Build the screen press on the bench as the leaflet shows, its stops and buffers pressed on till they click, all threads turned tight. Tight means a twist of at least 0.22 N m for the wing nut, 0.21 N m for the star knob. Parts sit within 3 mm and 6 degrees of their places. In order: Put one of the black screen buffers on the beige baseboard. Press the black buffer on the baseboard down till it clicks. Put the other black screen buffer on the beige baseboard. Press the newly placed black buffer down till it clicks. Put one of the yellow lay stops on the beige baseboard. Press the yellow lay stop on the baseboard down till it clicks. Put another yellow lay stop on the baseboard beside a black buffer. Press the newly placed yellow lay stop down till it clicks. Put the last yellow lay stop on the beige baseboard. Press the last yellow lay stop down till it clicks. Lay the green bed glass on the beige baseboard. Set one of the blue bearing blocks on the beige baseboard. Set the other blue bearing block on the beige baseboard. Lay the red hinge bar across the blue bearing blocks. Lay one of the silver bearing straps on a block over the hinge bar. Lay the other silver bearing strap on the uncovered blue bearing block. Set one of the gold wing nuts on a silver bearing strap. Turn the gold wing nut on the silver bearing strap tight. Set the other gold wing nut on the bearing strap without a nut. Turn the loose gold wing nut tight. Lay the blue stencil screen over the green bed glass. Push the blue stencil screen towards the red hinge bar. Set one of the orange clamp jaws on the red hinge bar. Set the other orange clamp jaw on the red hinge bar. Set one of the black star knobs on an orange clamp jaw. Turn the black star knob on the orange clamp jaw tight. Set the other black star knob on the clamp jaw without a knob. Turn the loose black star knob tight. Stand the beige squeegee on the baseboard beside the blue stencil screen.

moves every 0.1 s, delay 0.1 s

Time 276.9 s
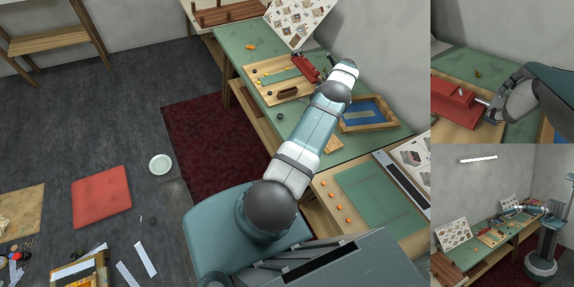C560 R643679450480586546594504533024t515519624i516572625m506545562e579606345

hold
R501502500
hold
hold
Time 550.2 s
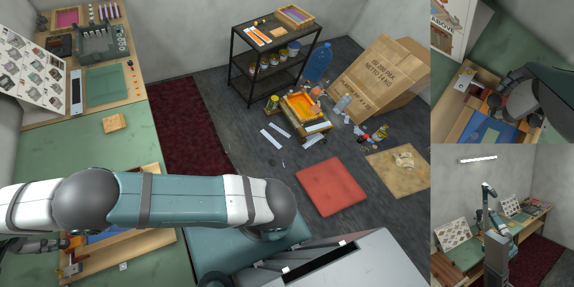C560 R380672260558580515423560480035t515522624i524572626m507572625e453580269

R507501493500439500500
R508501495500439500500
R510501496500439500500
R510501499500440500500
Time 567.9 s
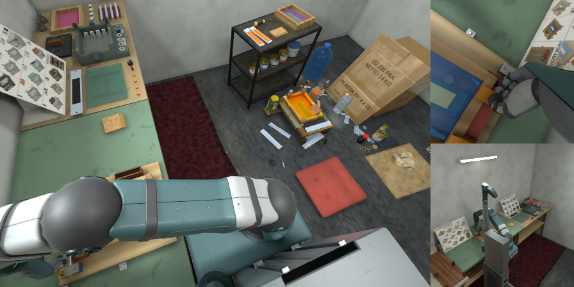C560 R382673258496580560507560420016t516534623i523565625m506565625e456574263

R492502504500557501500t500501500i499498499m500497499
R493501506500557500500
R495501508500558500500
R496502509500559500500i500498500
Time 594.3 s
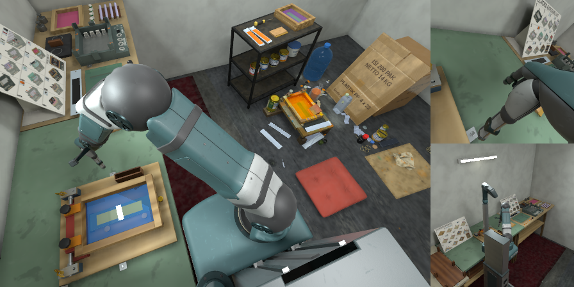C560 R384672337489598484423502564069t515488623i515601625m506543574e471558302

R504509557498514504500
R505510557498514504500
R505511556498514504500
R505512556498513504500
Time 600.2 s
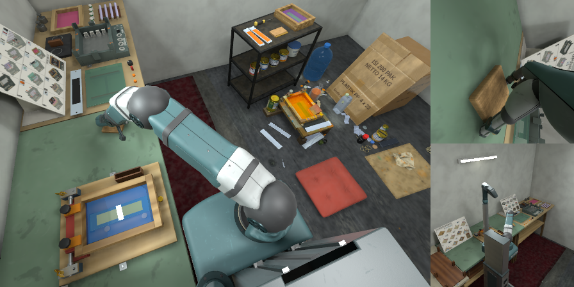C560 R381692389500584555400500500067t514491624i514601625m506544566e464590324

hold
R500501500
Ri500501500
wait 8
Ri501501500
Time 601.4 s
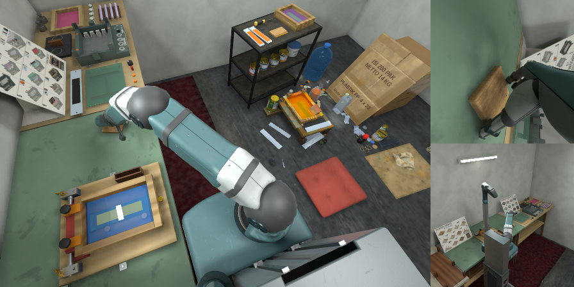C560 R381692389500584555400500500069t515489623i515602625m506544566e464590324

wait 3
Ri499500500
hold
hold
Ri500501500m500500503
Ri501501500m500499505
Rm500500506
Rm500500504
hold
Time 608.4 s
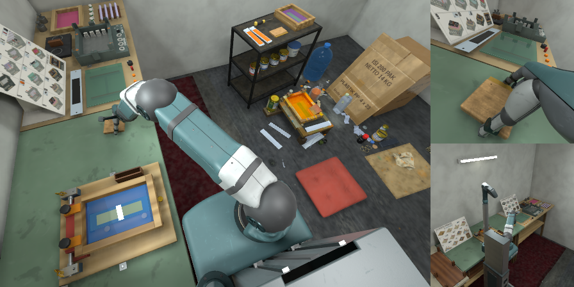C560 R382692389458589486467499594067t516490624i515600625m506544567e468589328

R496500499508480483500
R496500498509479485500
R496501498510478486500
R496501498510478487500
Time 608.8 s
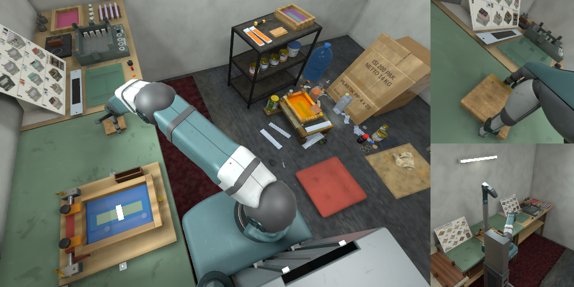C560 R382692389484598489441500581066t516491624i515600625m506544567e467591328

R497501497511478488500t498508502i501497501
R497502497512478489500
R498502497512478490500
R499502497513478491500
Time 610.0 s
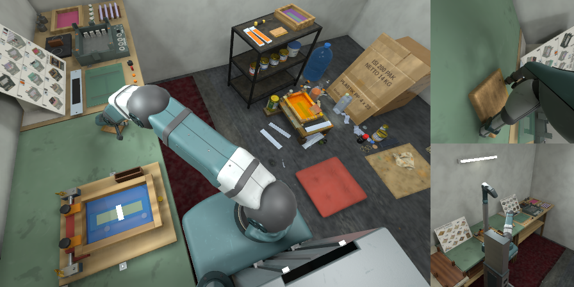C560 R382692388502586551400500504066t515492624i514601625m506544567e464589324

R501503499503497500500
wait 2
R500502500t500505501i501497501
Rt500502500i500499500
Rt500499500i500501500
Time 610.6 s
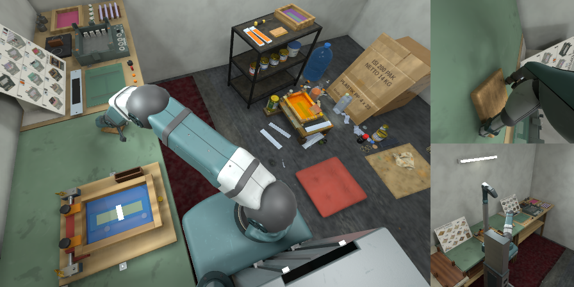C560 R382692388500583555400500499066t515491623i514601625m506544567e464588324

Rt500497500i500503499
Rt500496499i501504499
hold
R501501501500500500500
hold
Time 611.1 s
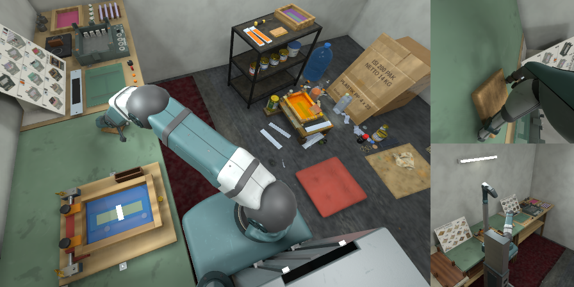C560 R382692388500584555400500500073t515486622i514604624m506544567e464588324

Rm500500502
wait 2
R500493497m500500503
R500486495t500501501i501501500m500500504
R500485496498501500500m500500504
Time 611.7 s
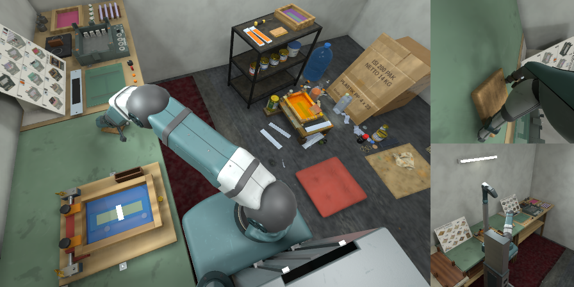C560 R382691387500584555400500499073t515486622i514605624m506544569e465587323

R499488499496503500500m500500503
R499489502491508501500m500500502
R498488503487512501500
R499491503487512501500
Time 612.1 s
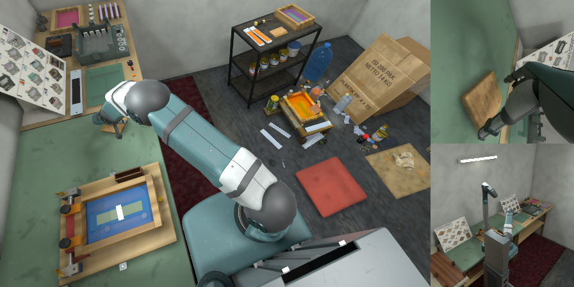C560 R382685386502587549400500505072t515488623i515605624m506544573e466583322

R499496503490510501500
hold
R500500501498502500500
hold
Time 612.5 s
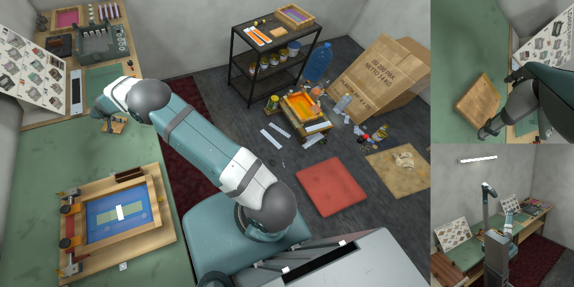C560 R381683387507593536402500518072t515487623i515605624m506544574e466584323

hold
R499508498
R498516497
R499519498
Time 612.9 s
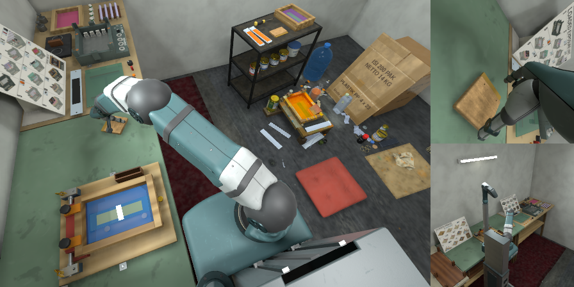C560 R381683387507593535402500519072t515487623i515605624m506544574e466585323

R500517501
R500514503
R501513503
R500508502
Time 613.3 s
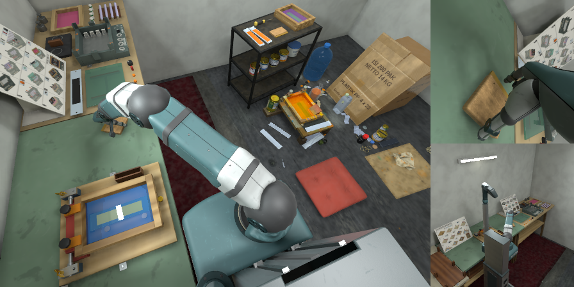C560 R381690387507593535402500519072t515487623i515605624m506544574e464589324

hold
R500501500
Rt500501500
Rt500510502i500495502
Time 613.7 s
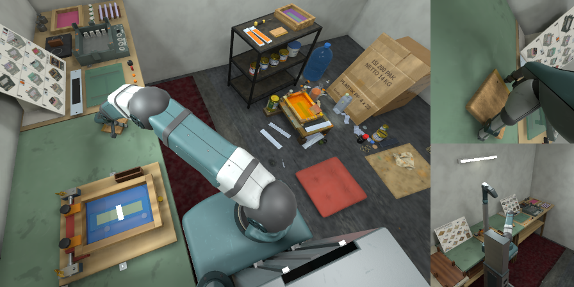C560 R381692387507593535402500519072t515487623i515605624m506544574e464591325

hold
Rt500504501
Rt500503501i500496501
Rt500506501i500492502m500500498
Rt500508502i500493502m500500497
Rm500500497
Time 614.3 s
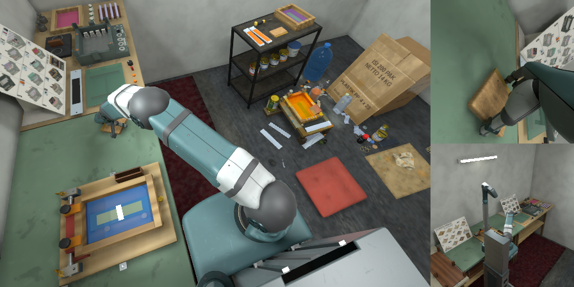C560 R381692387507593535402500519065t515493624i515602625m506544574e464591325

Rm500500497
Rt500507501m500500497
Rm500500497
hold
R501501500501499500500
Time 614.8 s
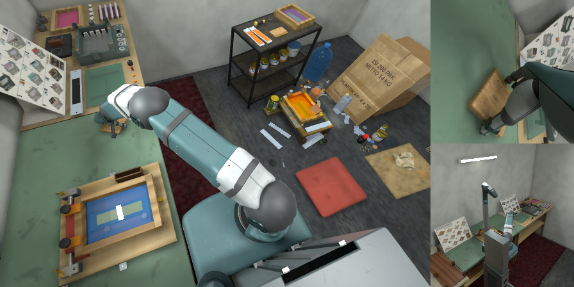C560 R381692387507593535402500519064t515493624i515602625m506544568e464591325

R501502499506494499500m500500498
R501502498512488498500
R501502498514486498500
R501503498513488499500
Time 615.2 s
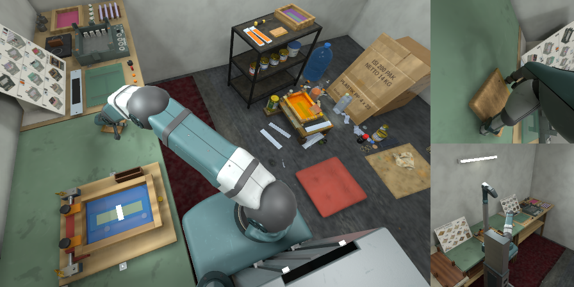C560 R381692387503589546400500507064t515494624i515602625m506544566e464590324

R501502499508493500500
hold
hold
R500502500t500505501i501495501
Rt500502500i500498500
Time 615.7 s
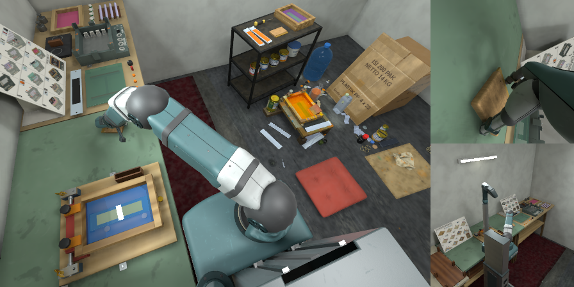C560 R381692387499584555400500499064t515494624i515602625m506544566e464589323

Rt500499500i500501500
Rt500497500i500503499
Rt500495499
hold
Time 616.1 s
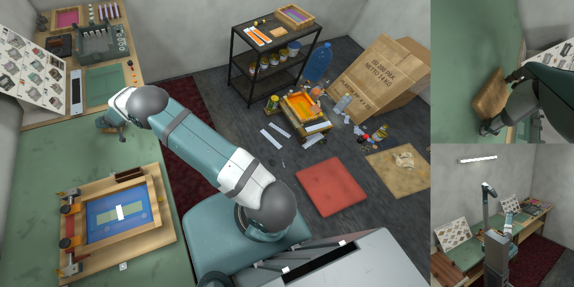C560 R381692387500584555400500499067t515491624i515604624m506544566e464589323

Rt500497499i500501500m500500501
Rm500500504
Rm500500506
Rm500500506
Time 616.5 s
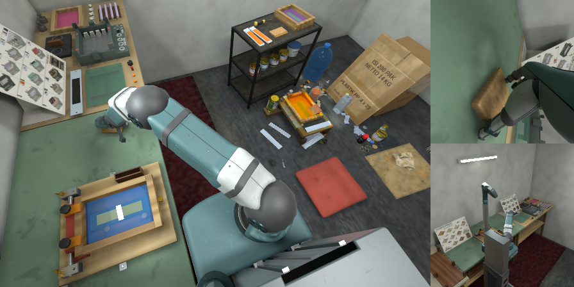C560 R381692387500584555400500499072t515488623i515606624m506544567e464589323

Rm500500504
hold
Rt500501500m500500501
Rm500500501
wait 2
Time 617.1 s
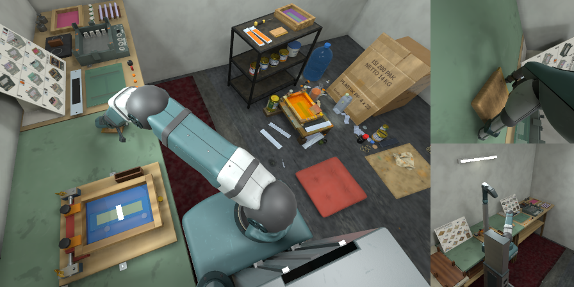C560 R381692387500584555400500499071t515488623i515605624m506544574e464589323

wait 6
R500492497
R501484495
R503484496497504503500
R505489499493509506500
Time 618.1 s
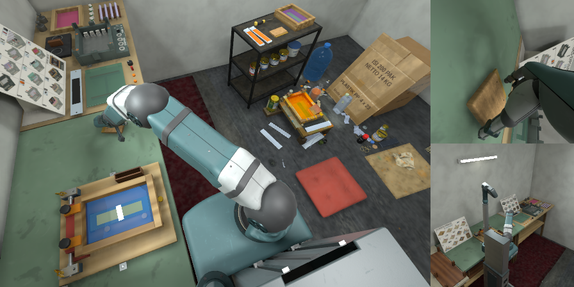C560 R381689386499584555400500499071t515488623i515605624m506544574e465586322

R508494502489514510500
R509495504487518513500
R511497504486519514500
R512497504486519515500
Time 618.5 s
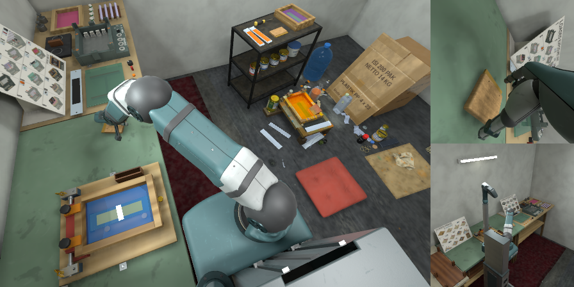C560 R384685386497590543402488518071t515488623i515605624m506544574e467581323

R512498503486519515500
R512499504486519515500
R512499504485519515500
R513500504485519515500
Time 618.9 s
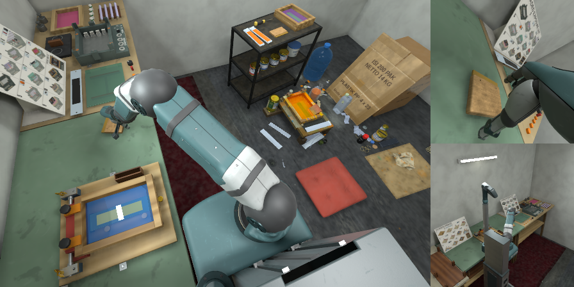C560 R388684387486596526416475548071t515488623i515605624m506544574e470578324

R513500503486518516500
R513501503486518516500
R513501503486518516500
R513501503486517517500
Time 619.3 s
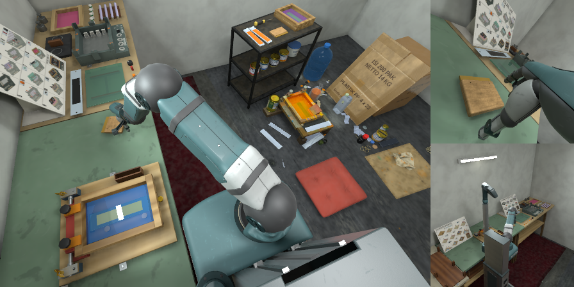C560 R393684387469594512438471573071t515488623i515605624m506544574e472576326

R513502503486517517500
R513503503485517517500
R513503502485517518500
R514504501486516518500
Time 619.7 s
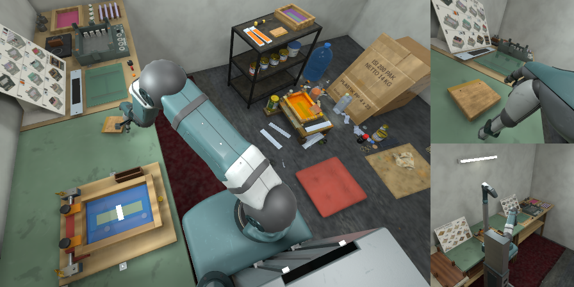C560 R397683388448586503466476591071t515488623i515605624m506544574e474576328

R514505502486516518500
R513505502486515518500
R511506501488513515500
R508506501490510512500
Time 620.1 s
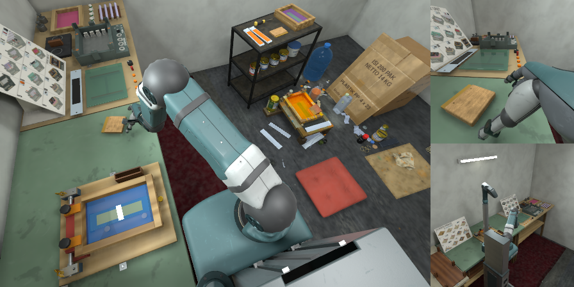C560 R402684388428569501492491599071t515488623i515605624m506544574e475577330

R505505501494506507500
hold
hold
R500501500
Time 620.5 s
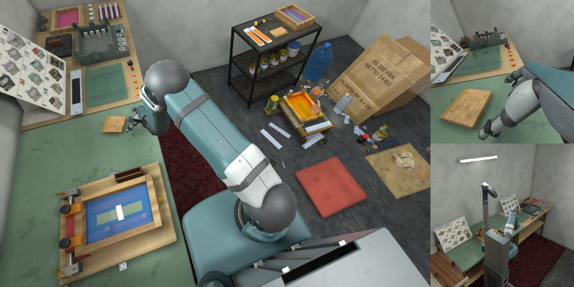C560 R404685389421561502502500600071t515488623i515605624m506544574e475578331

hold
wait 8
R492505499500499500500
R483508499501498500500
R478510498501497500500
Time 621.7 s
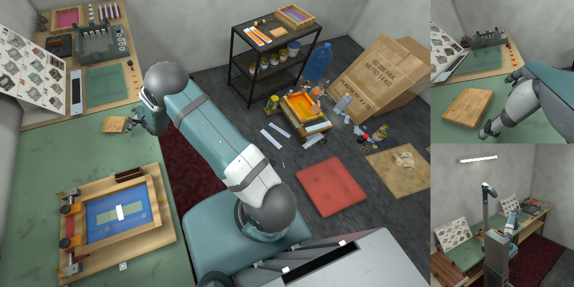C560 R402686388421561501501500600071t515488623i515605624m506544574e475579331

R478510498500497500500
R481510499500498500500
R484510499500498500500
R487510500
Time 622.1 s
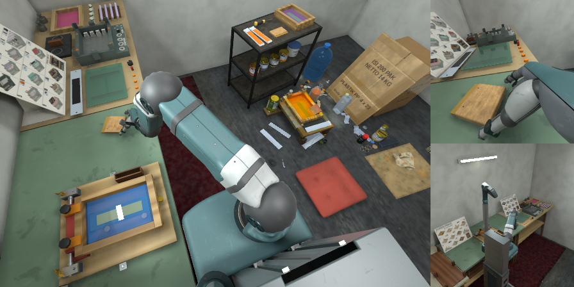C560 R393690388421561498497500600071t515488623i515605624m506544574e471585330

R489508500500499500500
R494506500
hold
hold
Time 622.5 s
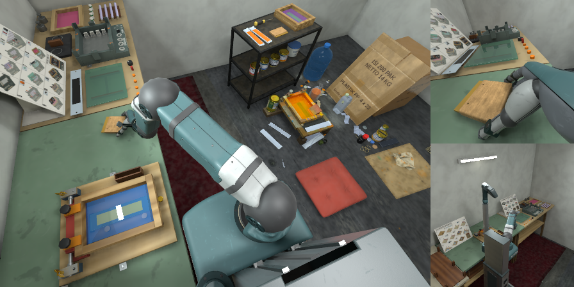C560 R389693388421561497496500600071t515488623i515605624m506544574e469589330

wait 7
Rt500510502i500495502
Rt500511502
hold
Rt500506501i500496501
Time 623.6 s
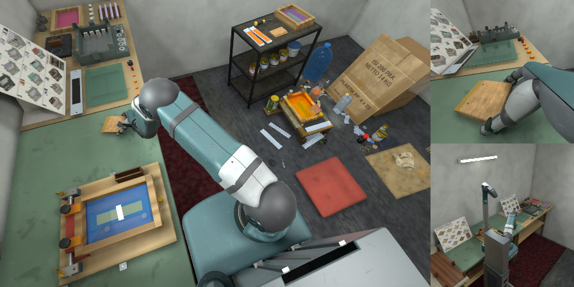C560 R389693388421561497496500600064t515495624i515603625m506544574e469589330

Rt500512502i500488503m500500498
R500501500t500518502i500482504m500500497
Rt500520502i500481504m500500497
Rm500500497
Rt501519502i500483503m500500497
Rm500500497
Rt501520502m500500497
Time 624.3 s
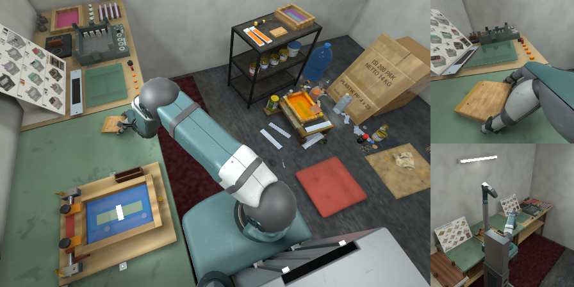C560 R390692388421561497496499600061t515495624i516600626m506544570e469589330

Rt501524501i500480503m500500497
Rt501534500i500469503m500500497
Rt502535499i501468502m500500497
Ri500467502
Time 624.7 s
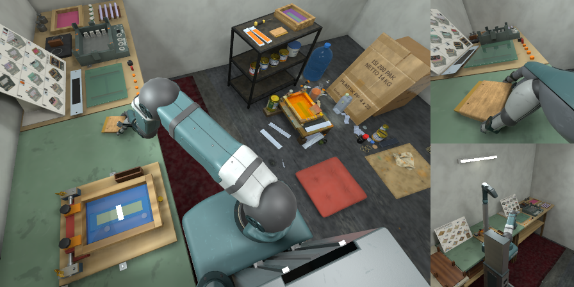C560 R390692388421561497496499600060t515497624i516600626m506544566e469589330

Rm500501498
hold
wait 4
R499494500
R499487500
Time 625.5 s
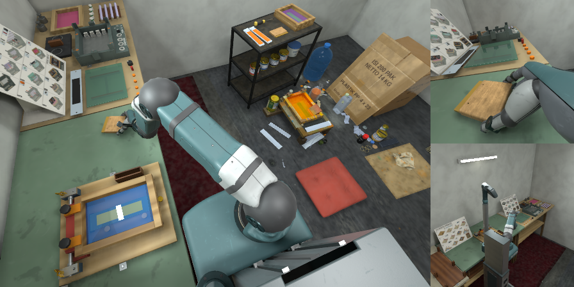C560 R390692388421561497496499600060t515497624i515599626m506545563e469589330

R499482500
R500483499501499500500
R499484500504497496500
R499487500508493492500
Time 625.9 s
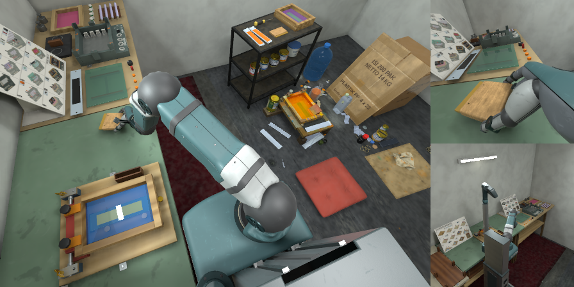C560 R389685388421562497495498600060t515497624i514599626m506545563e470584329

R498488500511490488500
R498489499513489486500
R498489499514488486500
R498490499514487486500
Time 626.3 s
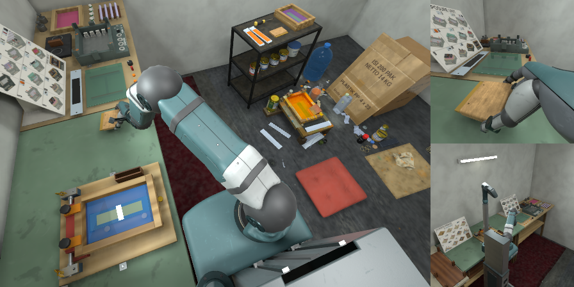C560 R389681388434575498480484597060t516497624i514599626m506545563e472579327

R497491499514487485500
R497491499513487486500
R498491498513487486500
R498492498513487486500
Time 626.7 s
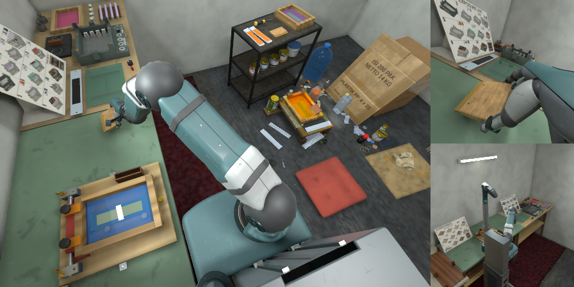C560 R389677388451587504458472587060t516497624i514599626m506545563e473575325

R497492499514487486500
R497492499513487487500
R498493498513487487500
R499493498513486487500
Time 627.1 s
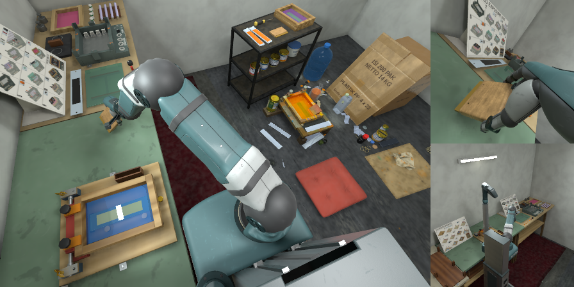C560 R389674387467593514437467571060t516497624i514599626m506545563e473572324

R498493498514486487500
R498494498513486487500
R498494497513486487500
R498494498513486487500t501535499
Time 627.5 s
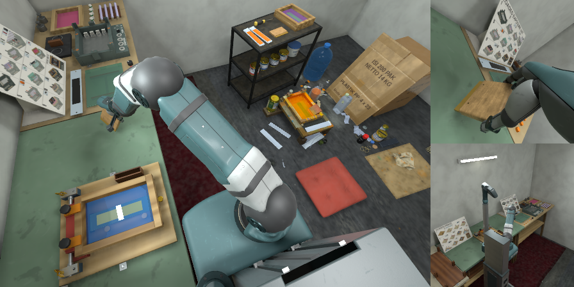C560 R389671387481594527419469550060t516497624i514599626m506545563e474570322

R498494498513485487500
R499495498513485487500
R500496497513486488500
R500496498513486488500
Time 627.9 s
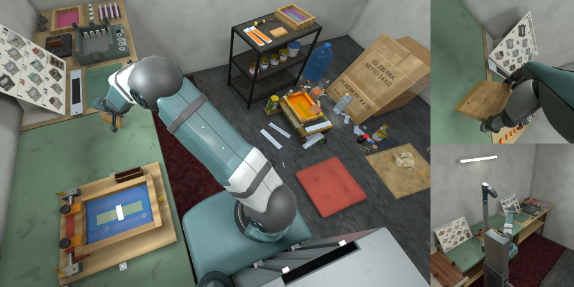C560 R388668387491590543406479526060t516497624i514599626m506545563e474568320

R499497498513485488500
R499497498513485488500
R500499498512486489500
R500500498510489491500
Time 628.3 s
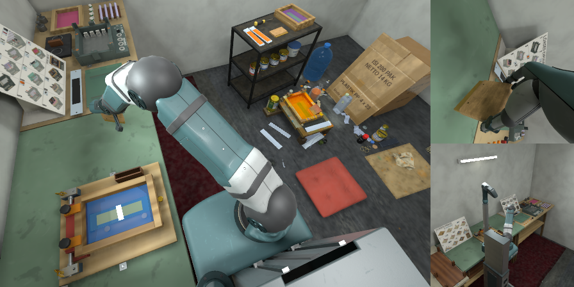C560 R388666387496581558400493502060t516497624i514599626m506545563e473567319

R500501499506493495500t500535499
hold
hold
R500496500
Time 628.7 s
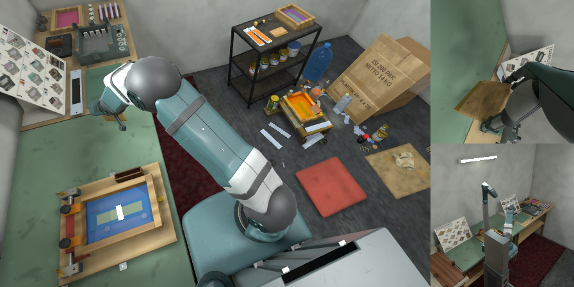C560 R388666387496577564400500494060t515497624i514599626m506545563e473567318

R500492500
R501493500
hold
hold
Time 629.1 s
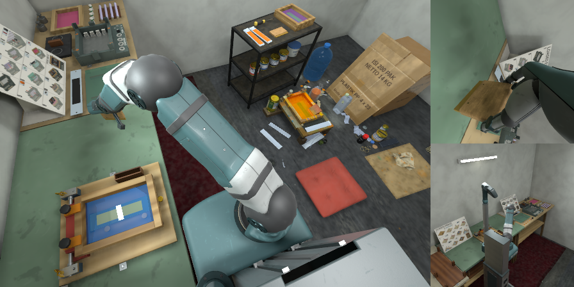C560 R388664387496577563400500494060t515497624i515599626m506545563e474566318

hold
R500501500 B504500500
B513500500
B522500500
B522500500
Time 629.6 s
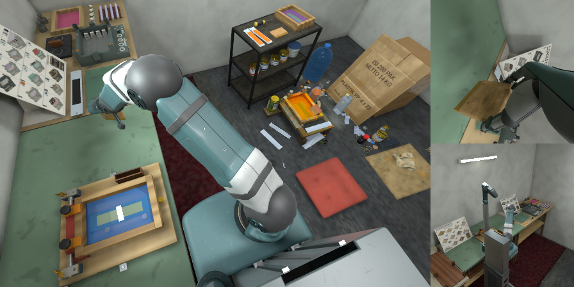C560 R388663387496577564400500494060t515497624i515599626m506545563e473566319

B513500500
hold
R501498497500500500500
Rt499535499i502469502
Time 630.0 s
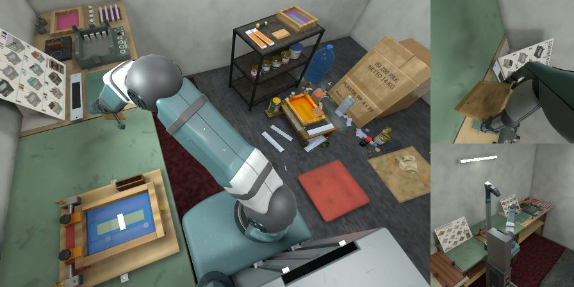C560 R388664387496577563400500494060t515497624i515599626m506545563e474566318

hold
hold
hold
Rt502535500
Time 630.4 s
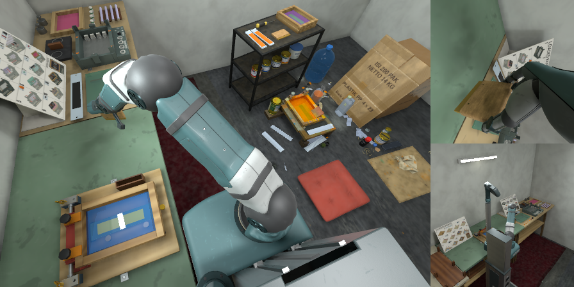C560 R388664387496577563400500494060t513497624i516599626m506545563e474566318

hold
hold
R501500498
R505497490499499500500t503535499
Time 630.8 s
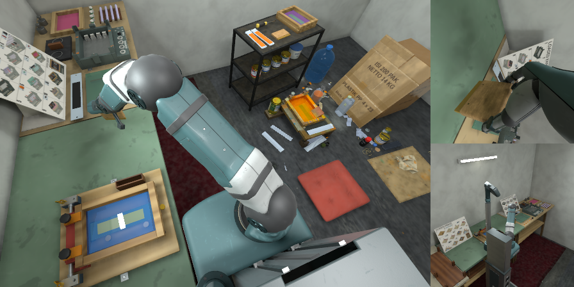C560 R388664387496577563400500494060t513497624i516599626m506545563e474566318

R509494478499498499500
R514492465498497498500
R518492456497496497500
R520493451497496497500
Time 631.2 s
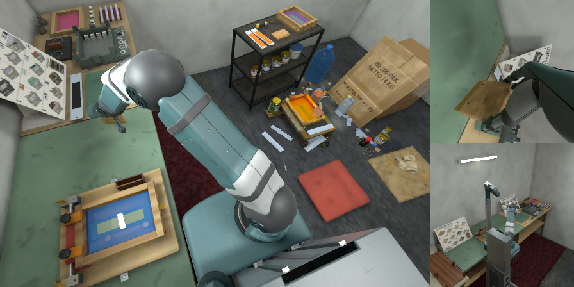C560 R391662378496578562400501491059t515498624i516600626m506545563e476560314

R521494450497495497500
R521495449497495497500
R521496449497495497500
R521496449497495496500t503534499
